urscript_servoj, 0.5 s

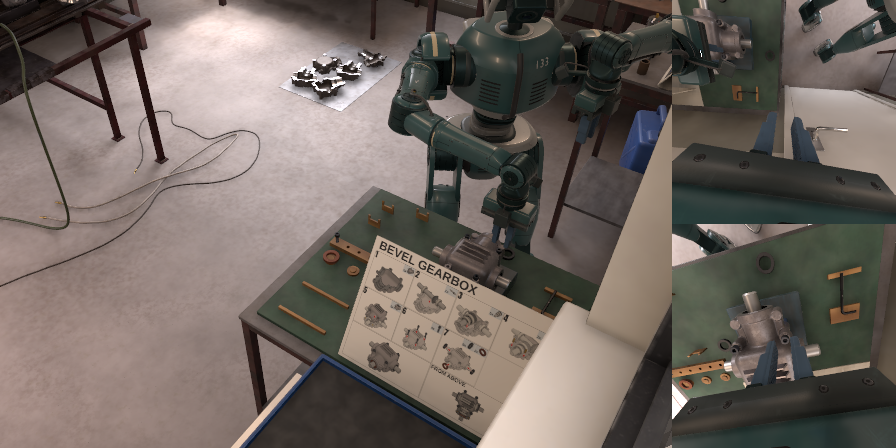R joints 100 18 -99 68 -79 89 -94, 554 -90 1039, -1 -1 -100, 59 81 -1, 19. L joints 135 20 -107 78 -49 99 -81, 448 81 1260, 0 -1 -100, -70 71 -1, 22. Torso joints 426. Base. Camera 1663 -472 2157, -72 0 -69, 1 100 -1
servoj([1.7487, 0.3092, -1.7245, 1.1929, -1.3764, 1.5535, -1.6466]) # right
rq_move(211) # right
servoj([2.3502, 0.3410, -1.8663, 1.3530, -0.8591, 1.7241, -1.4068]) # left
rq_move(204) # left
set_torso([0.426])
set_base([0.000, 0.000, 0.0000])

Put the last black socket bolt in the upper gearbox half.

servoj([1.7986, 0.6470, -1.7161, 1.5087, -1.3895, 1.5861, -1.6653]) # right
rq_move(197) # right
servoj([2.3505, 0.3420, -1.8663, 1.3541, -0.8595, 1.7234, -1.4068]) # left
set_base([0.000, 0.000, 0.0001])
